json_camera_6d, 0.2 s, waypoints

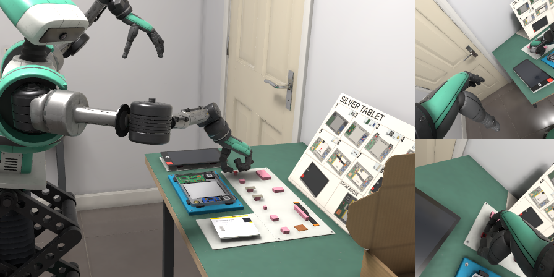R 85 106 1621, -4 94 33, 95 -6 29, 6, tips 17 32 107, 18 62 108, 7 43 74, -10 40 66, -21 39 60. L -212 -275 1745, -4 94 33, -96 7 -29, 96, tips 15 12 123, 21 -106 124, 4 -106 125, -13 -107 122, -28 -104 102. Base. Camera 1494, 3 -94 -33
{"right": {"position": [0.085, 0.106, 1.621], "rotation": [-0.296, -0.326, 0.898, 0.954, -0.057, 0.294], "gripper": 0.006, "thumb": [0.017, 0.032, 0.107], "index": [0.018, 0.062, 0.108], "middle": [0.007, 0.043, 0.074], "ring": [-0.010, 0.040, 0.066], "little": [-0.021, 0.039, 0.060]}, "left": {"position": [-0.212, -0.275, 1.745], "rotation": [0.293, 0.327, -0.898, -0.955, 0.065, -0.288], "gripper": 0.096, "thumb": [0.015, 0.012, 0.123], "index": [0.021, -0.106, 0.124], "middle": [0.004, -0.106, 0.125], "ring": [-0.013, -0.107, 0.122], "little": [-0.028, -0.104, 0.102]}, "base": [0.000, 0.000, 0.000]}

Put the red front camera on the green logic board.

{"right": {"position": [0.085, 0.108, 1.622], "rotation": [-0.296, -0.327, 0.898, 0.954, -0.058, 0.293], "gripper": 0.006, "thumb": [0.017, 0.032, 0.107], "index": [0.018, 0.062, 0.108], "middle": [0.007, 0.043, 0.075], "ring": [-0.010, 0.040, 0.066], "little": [-0.021, 0.039, 0.060]}, "left": {"position": [-0.212, -0.275, 1.744], "rotation": [0.293, 0.327, -0.898, -0.955, 0.066, -0.288], "gripper": 0.096, "thumb": [0.015, 0.012, 0.123], "index": [0.021, -0.106, 0.124], "middle": [0.004, -0.106, 0.125], "ring": [-0.013, -0.107, 0.122], "little": [-0.028, -0.104, 0.102]}, "base": [0.000, 0.000, 0.000]}
